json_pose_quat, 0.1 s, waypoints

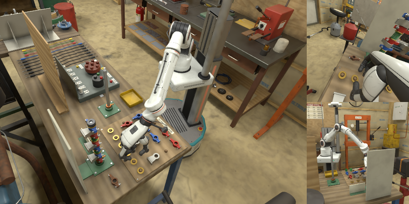R 585 594 44, -3 22 -98, 99 12 0, 23, tips 24 35 154, 24 98 156, 9 61 105, -14 57 94, -30 55 85. Base. Camera 755 1105 983, -30 -64 -71, -93 35 8
{"arm": {"position": [0.585, 0.594, 0.044], "rotation": [0.084, -0.659, -0.744, -0.073], "gripper": 0.023, "thumb": [0.024, 0.035, 0.154], "index": [0.024, 0.098, 0.156], "middle": [0.009, 0.061, 0.105], "ring": [-0.014, 0.057, 0.094], "little": [-0.030, 0.055, 0.085]}, "base": [0.000, 0.000, 0.000]}

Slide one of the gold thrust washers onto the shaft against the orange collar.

{"arm": {"position": [0.589, 0.597, 0.032], "gripper": 0.024, "thumb": [0.023, 0.035, 0.154], "index": [0.024, 0.099, 0.156], "middle": [0.009, 0.061, 0.106]}, "base": [0.000, -0.001, 0.000]}
